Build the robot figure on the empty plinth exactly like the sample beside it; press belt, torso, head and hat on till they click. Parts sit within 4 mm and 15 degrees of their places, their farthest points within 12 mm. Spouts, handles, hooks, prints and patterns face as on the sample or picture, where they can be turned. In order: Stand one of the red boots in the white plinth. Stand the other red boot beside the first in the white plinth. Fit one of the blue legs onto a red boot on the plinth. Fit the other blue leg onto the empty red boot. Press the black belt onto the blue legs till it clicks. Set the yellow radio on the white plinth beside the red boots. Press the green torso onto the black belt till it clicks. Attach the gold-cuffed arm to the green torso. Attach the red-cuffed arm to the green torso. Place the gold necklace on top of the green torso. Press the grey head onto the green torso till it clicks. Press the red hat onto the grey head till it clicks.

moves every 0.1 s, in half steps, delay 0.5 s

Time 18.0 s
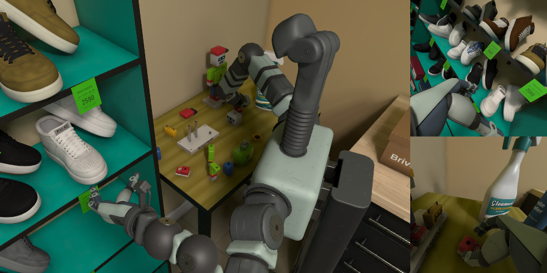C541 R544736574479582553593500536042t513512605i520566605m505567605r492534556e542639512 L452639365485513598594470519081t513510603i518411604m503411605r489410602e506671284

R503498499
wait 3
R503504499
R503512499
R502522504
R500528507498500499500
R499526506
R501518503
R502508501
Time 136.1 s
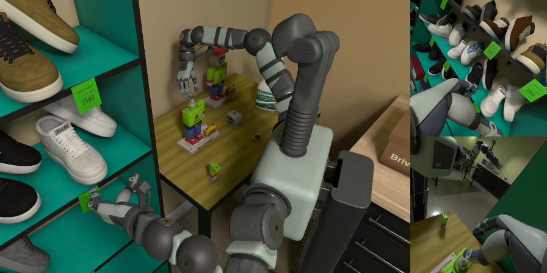C541 R489678513528594481446499416035t513516605i520563606m505563605r492534555e548622506 L452639365485513598594470519081t513510603i518411604m503411605r489410602e506671284

R501498482502538501500
R501500482502538501500
R501500482500538500500
R501500482500538500500
R502500480502538501500
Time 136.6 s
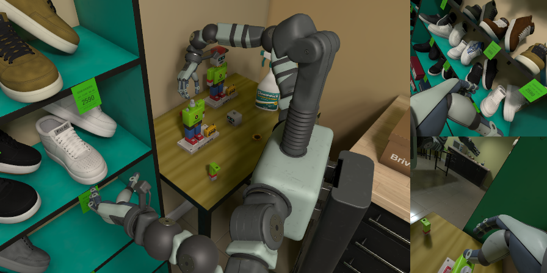C541 R489677508520594473421499439035t513516605i520563606m505563605r492534555e563624512 L452639365485513598594470519081t513510603i518411604m503411605r489410602e506671284

R502500480502538501500
R502502480500538500500
R502502480500538500500
R504504481502538501500
R505504480502538501500
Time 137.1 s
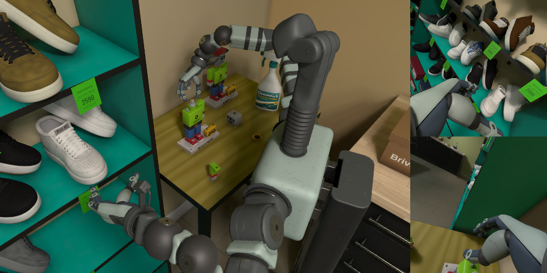C541 R488678503509595469404500471035t513516605i520563606m505563605r492534555e575629516 L452639365485513598594470519081t513510603i518411604m503411605r489410602e506671284

R505504480500538500500
R505504480500538500500
R502504480500538500500
R502504480500538500500
R505506480501538498500
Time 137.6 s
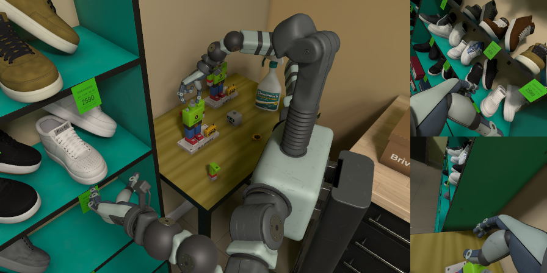C541 R488678498498595468400499505035t513516605i520563606m505563605r492534555e583632517 L452639365485513598594470519081t513510603i518411604m503411605r489410602e506671284

R507506481501540498500
R505506480502538501500
R505506480502538501500e471466483
R506506482500538500500
R506508482498540499500
